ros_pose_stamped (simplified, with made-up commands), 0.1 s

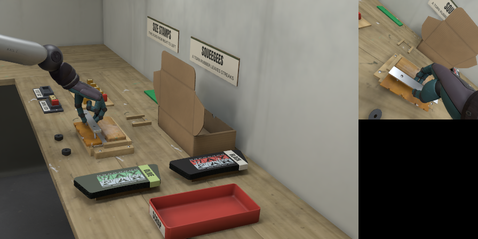R 599 -12 84, -1 0 -100, 96 29 -1, 19, tips 15 32 125, 24 66 125, 6 66 125, -10 42 57, -22 42 51. Base. Camera 684 -1385 631, 14 92 -37, 99 -13 4
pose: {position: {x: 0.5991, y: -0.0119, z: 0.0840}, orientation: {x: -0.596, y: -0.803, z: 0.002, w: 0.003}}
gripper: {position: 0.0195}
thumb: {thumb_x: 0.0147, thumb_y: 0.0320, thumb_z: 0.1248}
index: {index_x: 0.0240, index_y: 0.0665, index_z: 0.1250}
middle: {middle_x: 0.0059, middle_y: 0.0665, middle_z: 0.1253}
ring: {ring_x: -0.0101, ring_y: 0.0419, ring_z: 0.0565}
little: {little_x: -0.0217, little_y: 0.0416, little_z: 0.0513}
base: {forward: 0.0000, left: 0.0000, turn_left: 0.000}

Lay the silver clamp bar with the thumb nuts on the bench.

pose: {position: {x: 0.5962, y: -0.0128, z: 0.0853}, orientation: {x: -0.596, y: -0.803, z: 0.001, w: 0.003}}
gripper: {position: 0.0045}
thumb: {thumb_x: 0.0158, thumb_y: 0.0454, thumb_z: 0.1211}
index: {index_x: 0.0233, index_y: 0.0607, index_z: 0.1234}
middle: {middle_x: 0.0065, middle_y: 0.0610, middle_z: 0.1237}
ring: {ring_x: -0.0105, ring_y: 0.0417, ring_z: 0.0568}
little: {little_x: -0.0211, little_y: 0.0408, little_z: 0.0520}
base: {forward: -0.0001, left: 0.0000, turn_left: 0.000}
